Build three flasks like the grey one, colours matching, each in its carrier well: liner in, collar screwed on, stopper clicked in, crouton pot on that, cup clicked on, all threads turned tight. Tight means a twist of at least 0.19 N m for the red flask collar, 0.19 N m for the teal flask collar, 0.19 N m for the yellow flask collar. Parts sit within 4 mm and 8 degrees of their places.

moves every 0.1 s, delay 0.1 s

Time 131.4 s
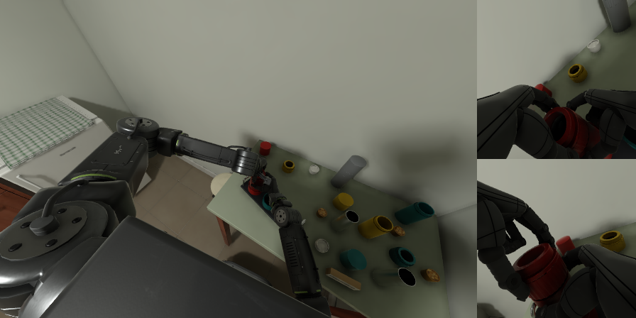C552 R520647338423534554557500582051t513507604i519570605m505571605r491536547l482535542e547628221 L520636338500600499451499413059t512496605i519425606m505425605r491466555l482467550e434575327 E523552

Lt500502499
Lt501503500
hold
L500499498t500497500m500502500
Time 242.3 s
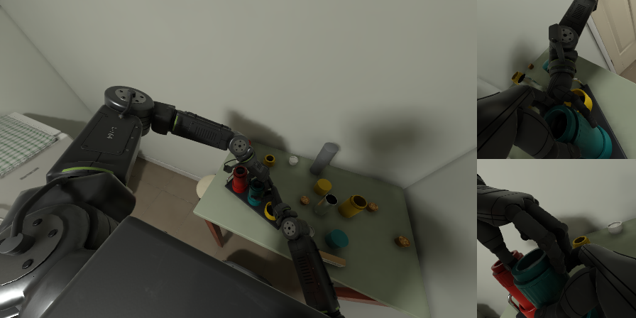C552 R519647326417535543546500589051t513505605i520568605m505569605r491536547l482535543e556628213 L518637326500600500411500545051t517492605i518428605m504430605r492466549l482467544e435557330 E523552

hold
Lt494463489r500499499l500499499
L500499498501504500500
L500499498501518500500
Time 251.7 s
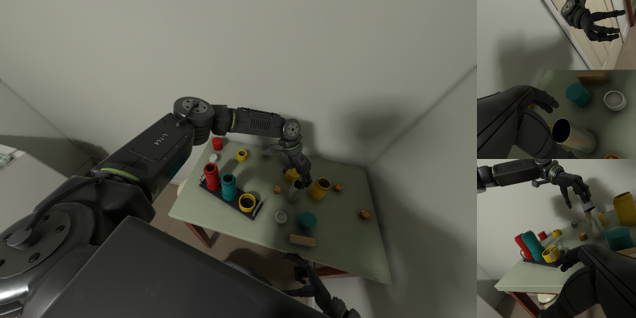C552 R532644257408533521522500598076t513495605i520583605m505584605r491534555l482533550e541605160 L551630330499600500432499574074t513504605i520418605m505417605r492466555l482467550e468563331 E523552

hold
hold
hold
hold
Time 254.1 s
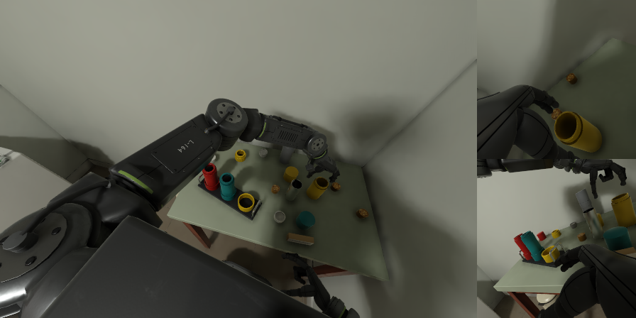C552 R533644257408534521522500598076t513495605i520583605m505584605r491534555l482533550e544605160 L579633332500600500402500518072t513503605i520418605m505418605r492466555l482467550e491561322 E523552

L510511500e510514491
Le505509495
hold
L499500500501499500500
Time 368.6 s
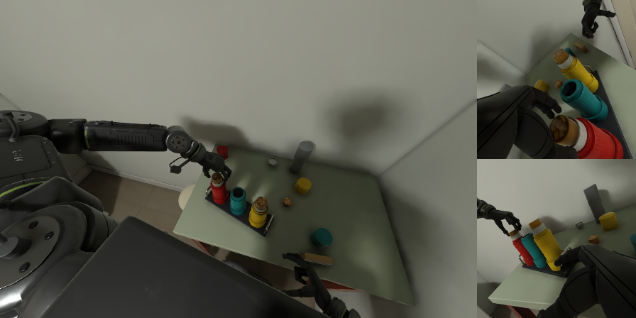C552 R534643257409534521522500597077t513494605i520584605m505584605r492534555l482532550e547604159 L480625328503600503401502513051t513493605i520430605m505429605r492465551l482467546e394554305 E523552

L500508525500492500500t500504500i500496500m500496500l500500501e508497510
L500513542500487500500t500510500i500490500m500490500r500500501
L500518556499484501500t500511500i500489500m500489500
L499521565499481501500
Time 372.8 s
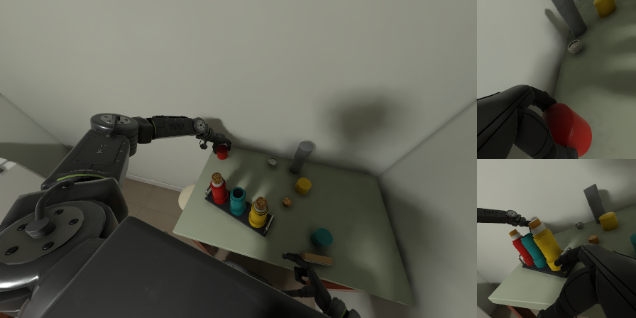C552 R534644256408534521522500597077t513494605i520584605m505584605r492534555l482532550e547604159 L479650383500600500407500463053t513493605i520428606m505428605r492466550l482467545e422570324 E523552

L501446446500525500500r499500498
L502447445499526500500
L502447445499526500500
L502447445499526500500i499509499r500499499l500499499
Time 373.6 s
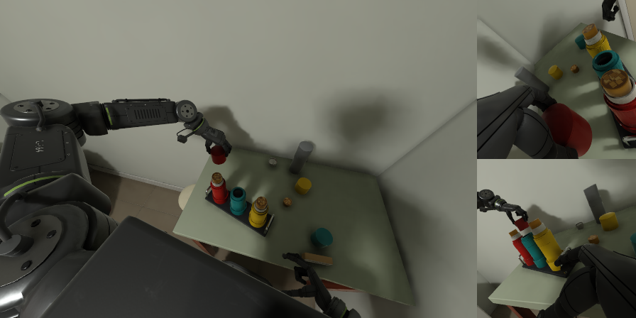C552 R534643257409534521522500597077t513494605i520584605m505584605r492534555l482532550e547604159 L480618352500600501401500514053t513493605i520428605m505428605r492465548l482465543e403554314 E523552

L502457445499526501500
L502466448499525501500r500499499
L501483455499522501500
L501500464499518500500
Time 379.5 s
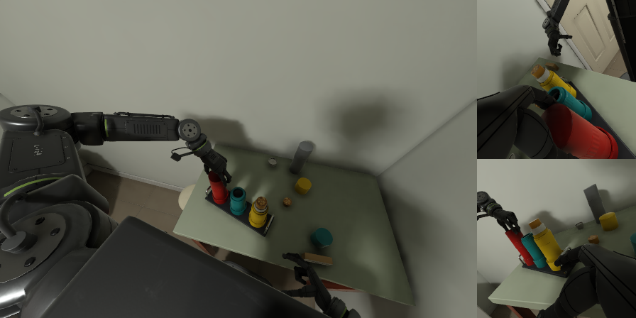C552 R534643257409534521522500597077t513494605i520584605m505584605r492534555l482532550e547604159 L480626328500600501415499552074t512504604i521417605m505417605r492464550l482465545e400556312 E523552

L501498499l500500502
L502488499i500501500m500501500r500501503l500500502
L504477499t500499500
L514467500500497500500r500500502
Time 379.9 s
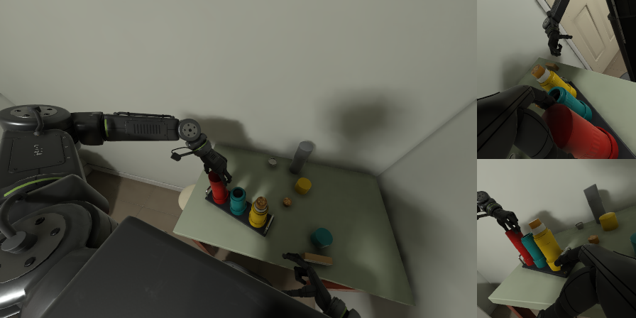C552 R534643257409534521522500597077t513494605i520584605m505584605r492534555l482532550e547604159 L480625328500600501415499552074t512504604i520418605m505417605r492466554l482467548e400556312 E523552

L526465501500494500500l500500501e510488510
L544476504500490500500e523490521
L558491506500487500500e538492531
L569506507500485500500
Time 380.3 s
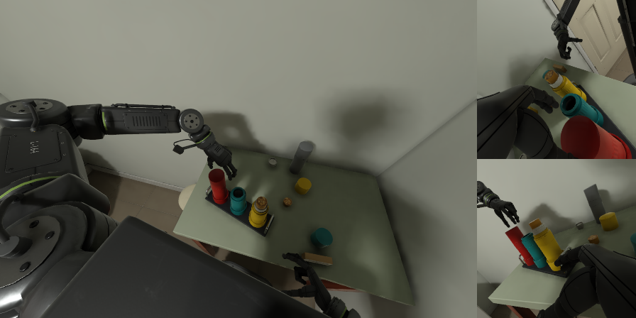C552 R534644257409534521522500597077t513494605i520584605m505584605r492534555l482532550e547604160 L486616329500600501412499548073t512503604i520418605m505418605r492466556l482467550e402553314 E523552

L574514508500484499500
L575519507500483499500
L576520507500483499500e565503530
L576521506500483499500e569501526
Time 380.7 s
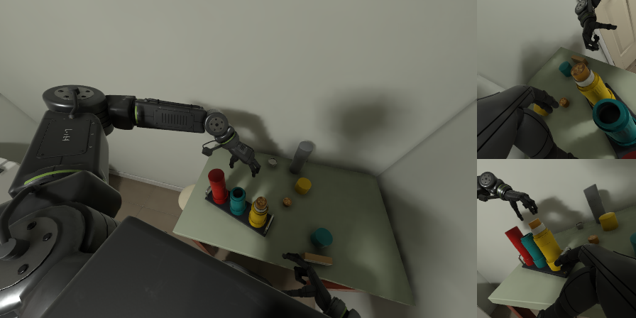C552 R534643257409534521523500597077t513494605i520584605m505584605r492534555l482532550e547604159 L507619332499600500406499534073t512503604i520418605m505418605r492466556l482467550e418552325 E523552

L576521506501483499500e572503521
L576521507501482499500e575503516
L576521507501482499500
L576521507501482499500
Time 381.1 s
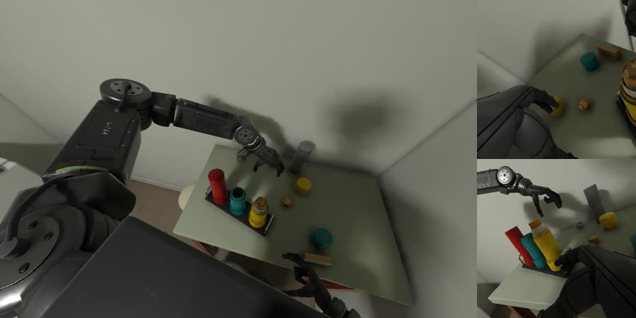C552 R534644257409534521523500597077t513494605i520584605m505584605r492534555l482532550e547604159 L527624334499600500402499519073t512503604i520418605m505418605r492466556l482467550e439553332 E523552

L575521507501483499500
L575522507501483499500
L574524507501483499500
L567532506501484499500e572528480
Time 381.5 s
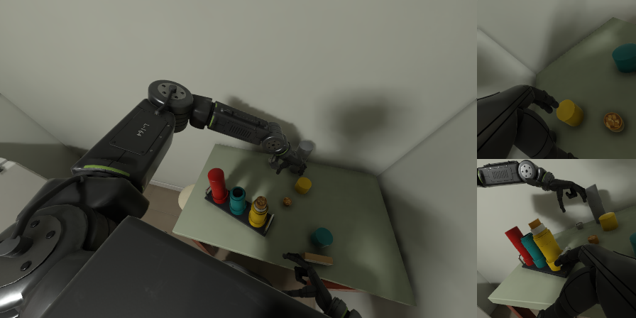C552 R534642257409534521522500597077t513494605i520584605m505584605r492534555l482532550e547604159 L552630336499600499400499498073t512503604i520418605m505418605r492466556l482467550e462556333 E523552

L558539505501487499500e564533475
L540541503501491499500
L523538502501494499500
L510527501
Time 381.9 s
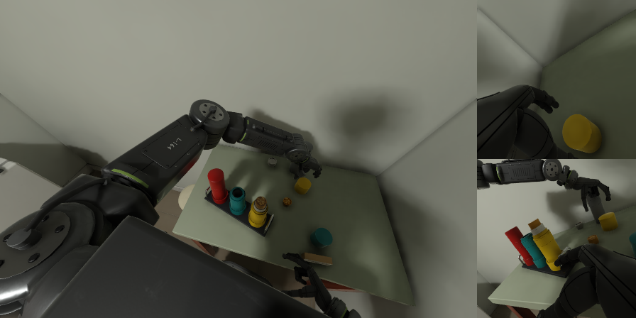C552 R534643257408534521523500597077t513494605i520584605m505584605r492534555l482532550e546604159 L569640338499600499401499485073t512503604i520418605m505418605r492466556l482467550e481565326 E523552

hold
hold
hold
hold
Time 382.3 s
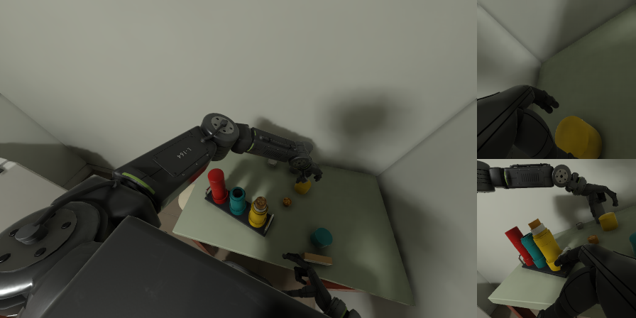C552 R534643257408534521522500597077t513494605i520584605m505584605r492534555l482532550e546604159 L574648339500600499402499481073t512503604i520418605m505418605r492466556l482467550e485571323 E523552

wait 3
L498499500
L497499500
hold
hold
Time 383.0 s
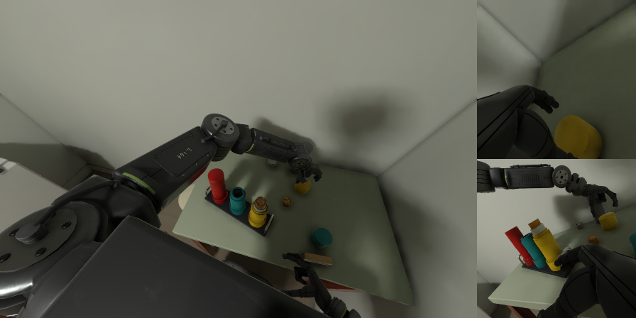C552 R534643257408534521522500597077t513494605i520584605m505584605r492534555l482532550e546604159 L573648339500600500402500481073t512503604i520418605m505418605r492466556l482467550e485571323 E523552

hold
hold
L499506499
L498513499
L498520499
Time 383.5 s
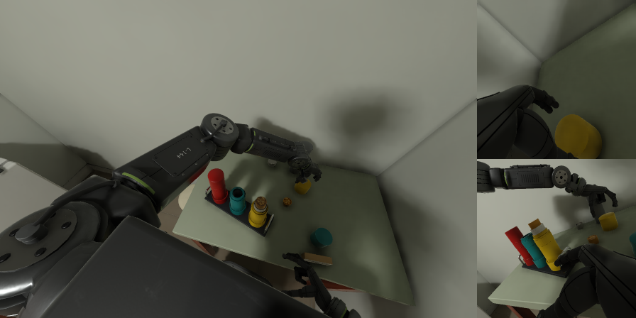C552 R534643257408534521522500597077t513494605i520584605m505584605r492534555l482532550e546604159 L573649339500600500402500481073t512503604i520418605m505418605r492466556l482467550e485571323 E523552

L499524500t500495500i500503500m500503500
L499524499t500493500i500506500m500506500
L499520499t500493500
L499513499t500493500i500506500m500505500
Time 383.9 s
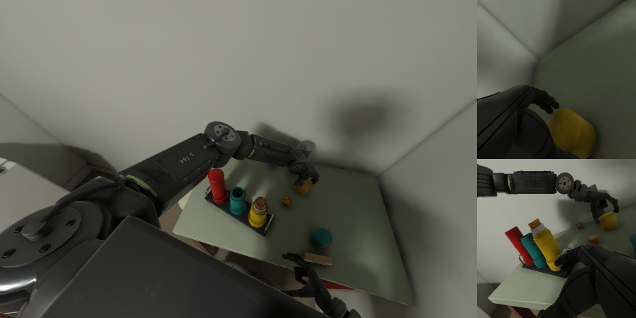C552 R534643257408534521522500597077t513494605i520584605m505584605r492534555l482532550e546604159 L573655339499600500402499481066t513499604i520421605m505420605r492466556l482467550e486576321 E523552

L499507499501501499500t500493500i500506500m500505500
Lt500494500i500506500m500505500
Lt500499500i500501500m500505500
Lt500495500i500502500m500501500
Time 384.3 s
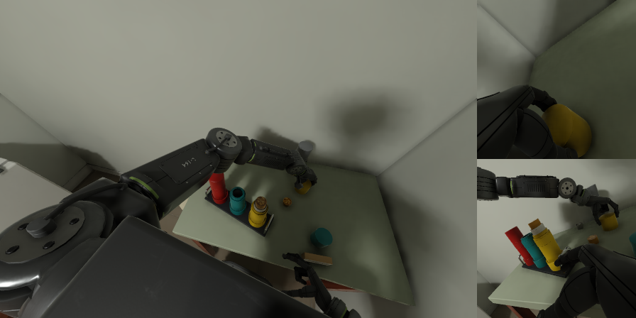C552 R534643257408534521522500597077t513494605i520584605m505584605r492534555l482532550e546604159 L573659339500600500402500482055t513494604i520427605m505426605r492466556l482467550e487579320 E523552

Lt501487500i500506500m500504500r500500498l501500499
Lt501479498i499509500m500507499l501500498
Li499510500m500509499r500500497
Lt501480498i499511500m500510499l500500498
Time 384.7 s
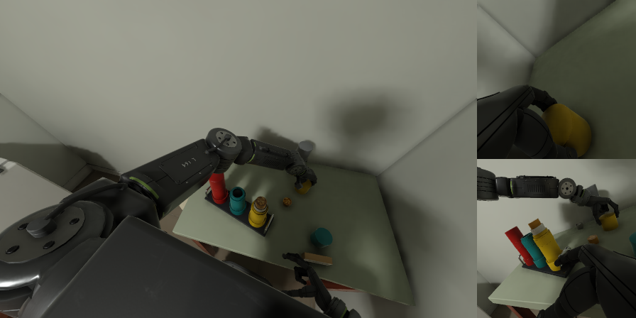C552 R534643257408534521522500597077t513494605i520584605m505584605r492534555l482532550e546604159 L573659339500600500402500482053t513492604i520427605m505426605r492466554l483467549e487579320 E523552

Lt501481498r500500498l500500498
L498499499r500500498
L494490496500503500500r500500498l500500498
L487479492500507500500e484481515
L476465485500514500500r500500498l500499498e470470524
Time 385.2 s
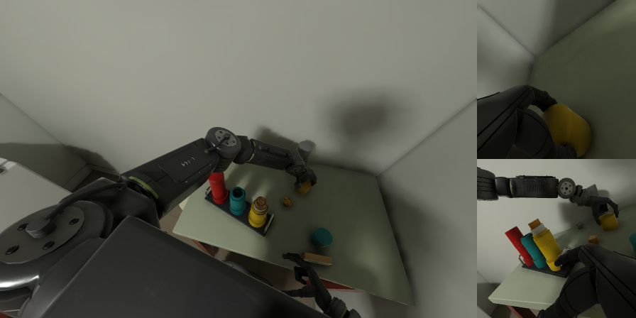C552 R534643257408534521522500597077t513494605i520584605m505584605r492534555l482532550e546604159 L573658339500600500402500482053t512492604i520427605m505427605r492466551l482467546e486579320 E523552

L465455479500520500500e458464528
L457449473499524500500r500500498l500499498e449463527
L454447470499526500500
L453446469499527501500
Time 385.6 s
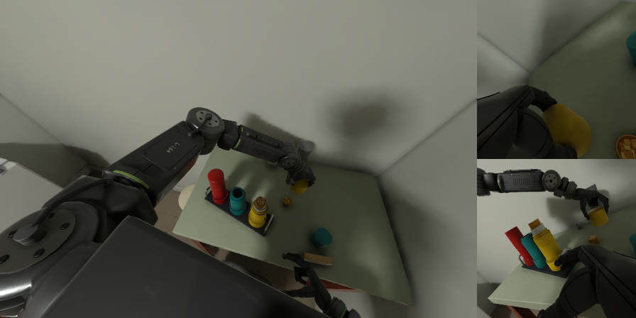C552 R534644257408534521522500597077t513494605i520584605m505584605r492534555l482532550e546604159 L563646333500600501400500502052t512492604i520427605m505427605r492466549l482466544e476569327 E523552

L453447469499528501500t502480498r500499499l500499499
L453447469499528501500
L453448469499529500500
L453448469499529500500e455479503
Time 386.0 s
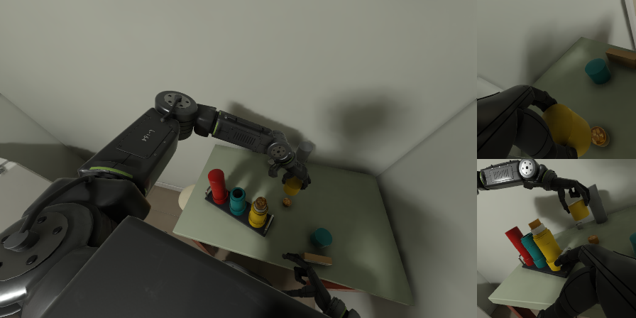C552 R534644257408534521522500597077t513494605i520584605m505584605r492534555l482532550e546604159 L549630324500600501405500530052t513492605i520427605m505427605r492465548l482465543e461561332 E523552

L453448469499529500500r499499499e459478501
L454448469499528501500
L454451469500528501500
L454456469500528501500
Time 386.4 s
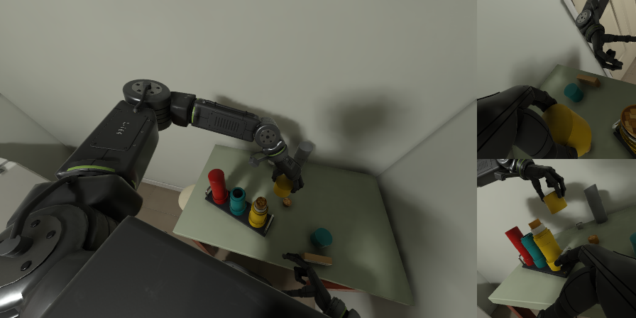C552 R534644257408534521522500597077t513494605i520584605m505584605r492534555l482532550e547604159 L536615315501600501417500556052t513492605i520427605m505427605r491465547l482465543e448554333 E523552

L455464470499527500500
L460481474499524500500
L466498478499520501500
L477514485499514501500
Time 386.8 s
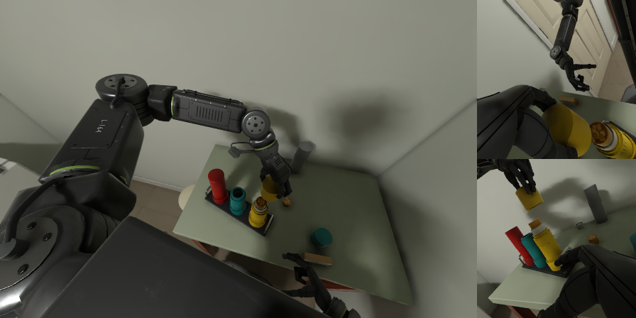C552 R534644257408534521522500597077t513494605i520584605m505584605r492534555l482532550e547604159 L524605308501600501433500574052t513492605i520427605m505427605r491465547l482465542e438550332 E523552

L486523491e496510499
L494520495
L497513498500502500500
L499505498
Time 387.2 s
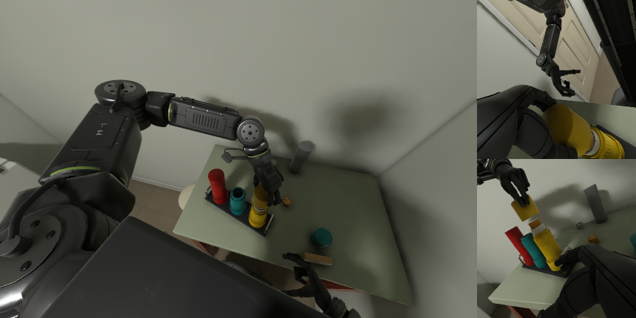C552 R534644257409534521522500597077t513494605i520584605m505584605r492534555l482532550e547604159 L519611304500600500442500582052t513492605i520427605m505427605r491465547l482465542e435553331 E523552

hold
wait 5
L501499499
hold
hold
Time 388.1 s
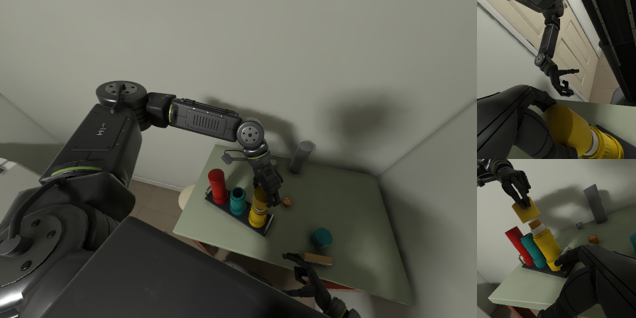C552 R534644257409534521522500597077t513494605i520584605m505584605r492534555l482532550e547604159 L519612304500600500443500582052t513492605i520427605m505427605r491465547l482465542e435554331 E523552

hold
hold
L499504499500500501500
L499508499
L499514499
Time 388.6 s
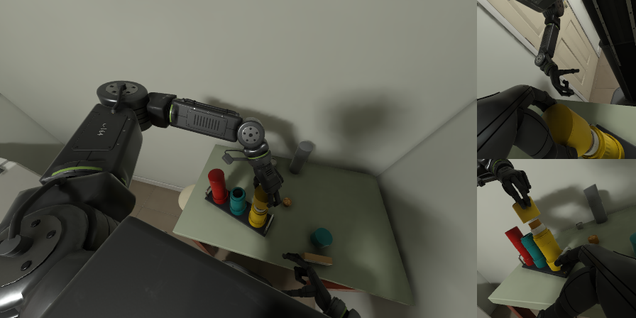C552 R534644257409534521522500597077t513494605i520584605m505584605r492534555l482532550e547604159 L519612304500600500443500582052t513492605i520427605m505427605r491465547l482465542e436554331 E523552

L499517499500500501500
L499520499
L499521499
L499521499
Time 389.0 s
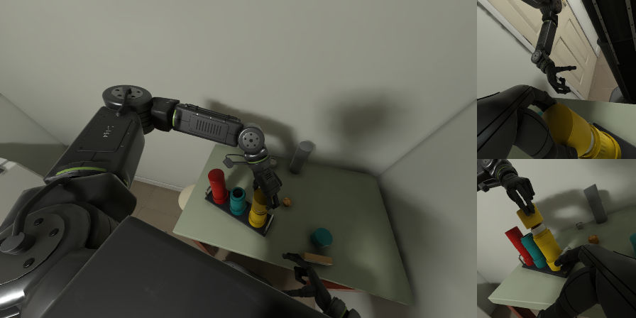C552 R534644257409534521522500597077t513494605i520584605m505584605r492534555l482532550e547604159 L519617304499600500443500582052t513492605i520427605m505427605r491465547l482465542e437556331 E523552

L500518499
L500516499t500480497i498511499r500499500
L500513499
L499509499
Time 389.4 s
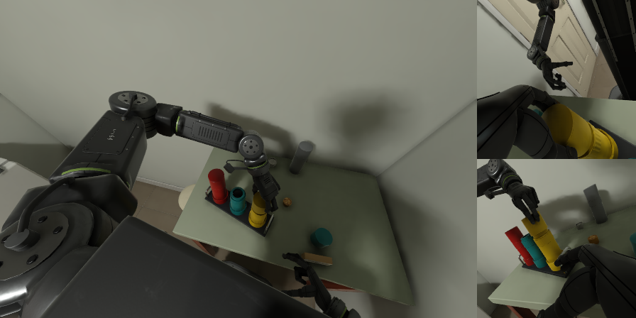C552 R534644257409534521522500597077t513494605i520584605m505584605r492534555l482532550e547604159 L519623304499600500443499582052t513492605i520427605m505427605r491464547l482465542e437560331 E523552

hold
hold
hold
hold
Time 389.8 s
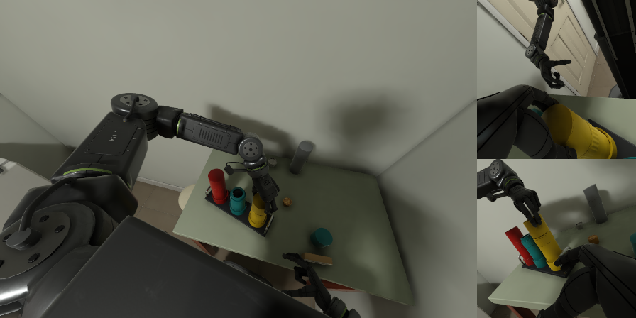C552 R534644257409534521522500597077t513494605i520584605m505584605r492534555l482532550e547604159 L518625304499600500443499582052t512492604i519427605m505427605r491464547l482465542e437561331 E523552

Lt503469493i499516498m501515497l500500501
L500500499t504458487i498523497m500521495
L500504499
L500507499t504457486i498524496m500522495e503502500
L500511499e503503500
L500514499e503505500
Le502505500
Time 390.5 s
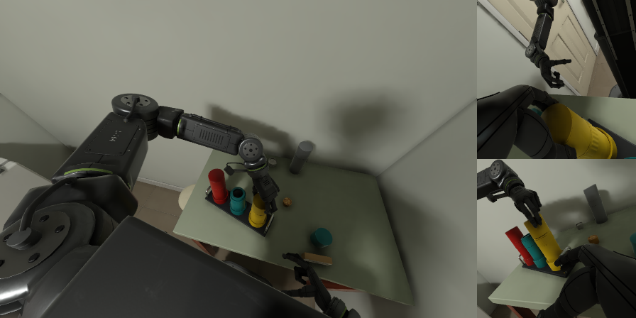C552 R534644257409534521522500597077t513494605i520584605m505584605r492534555l482532550e547604160 L519626304499600500443499582051t512491605i520428605m505427605r491464547l481465543e438561331 E523552

hold
L499506500
L499501500
L499496500
